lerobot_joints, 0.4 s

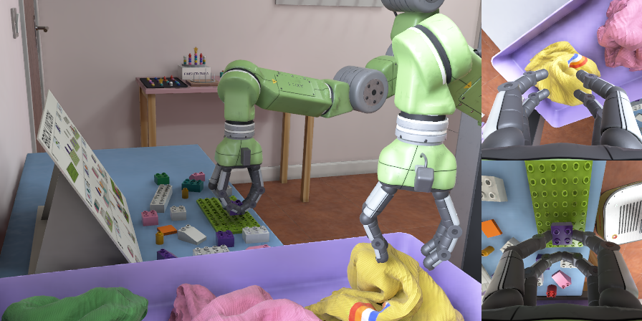R joints 1 -10 69 43 135 127 -33, 522 -207 49, 0 0 -100, -97 24 0, 25, tips 18 -19 146, 18 21 146, -18 5 141, -18 -5 141. L joints 6 -3 79 36 122 145 -109, 539 244 151, 0 0 -100, 71 -71 0, 42, tips 18 29 147, 18 -29 147, -18 -29 147, -18 29 147. Torso joints 630. Base. Camera 1063 672 460, -50 -81 -29, -85 52 3
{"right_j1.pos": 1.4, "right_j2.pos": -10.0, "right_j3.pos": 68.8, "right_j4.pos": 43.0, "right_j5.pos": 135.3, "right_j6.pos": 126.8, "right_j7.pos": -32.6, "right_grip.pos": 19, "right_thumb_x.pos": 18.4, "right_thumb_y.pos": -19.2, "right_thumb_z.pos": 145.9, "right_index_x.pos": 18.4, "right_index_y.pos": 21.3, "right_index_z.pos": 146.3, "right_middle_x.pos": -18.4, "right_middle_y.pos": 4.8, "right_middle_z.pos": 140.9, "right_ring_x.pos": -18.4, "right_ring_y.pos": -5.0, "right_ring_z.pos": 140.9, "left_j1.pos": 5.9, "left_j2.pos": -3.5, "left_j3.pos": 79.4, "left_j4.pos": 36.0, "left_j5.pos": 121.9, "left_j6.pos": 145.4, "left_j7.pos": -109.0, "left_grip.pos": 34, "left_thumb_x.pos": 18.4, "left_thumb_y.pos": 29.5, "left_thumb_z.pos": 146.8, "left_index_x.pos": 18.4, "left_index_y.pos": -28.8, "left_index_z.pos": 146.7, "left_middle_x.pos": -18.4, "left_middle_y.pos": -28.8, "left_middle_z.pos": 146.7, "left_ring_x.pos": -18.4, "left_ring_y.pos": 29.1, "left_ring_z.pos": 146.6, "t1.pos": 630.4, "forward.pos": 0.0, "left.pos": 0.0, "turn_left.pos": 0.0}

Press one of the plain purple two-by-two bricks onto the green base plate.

{"right_j1.pos": 1.5, "right_j2.pos": -9.9, "right_j3.pos": 67.2, "right_j4.pos": 43.5, "right_j5.pos": 136.2, "right_j6.pos": 124.9, "right_j7.pos": -31.5, "right_grip.pos": 8, "right_thumb_x.pos": 18.4, "right_thumb_y.pos": 12.0, "right_thumb_z.pos": 130.3, "right_index_x.pos": 18.4, "right_index_y.pos": -21.7, "right_index_z.pos": 121.5, "right_middle_x.pos": -18.4, "right_middle_y.pos": -19.6, "right_middle_z.pos": 125.6, "right_ring_x.pos": -18.4, "right_ring_y.pos": 19.5, "right_ring_z.pos": 125.6, "left_j1.pos": 5.9, "left_j2.pos": -3.6, "left_j3.pos": 79.4, "left_j4.pos": 36.1, "left_j5.pos": 121.9, "left_j6.pos": 145.3, "left_j7.pos": -108.9, "left_grip.pos": 33, "left_thumb_x.pos": 18.4, "left_thumb_y.pos": 29.9, "left_thumb_z.pos": 146.8, "left_index_x.pos": 18.4, "left_index_y.pos": -28.6, "left_index_z.pos": 146.8, "left_middle_x.pos": -18.4, "left_middle_y.pos": -28.6, "left_middle_z.pos": 146.8, "left_ring_x.pos": -18.4, "left_ring_y.pos": 28.6, "left_ring_z.pos": 146.8, "t1.pos": 630.5, "forward.pos": 0.1, "left.pos": 0.1, "turn_left.pos": 0.0}
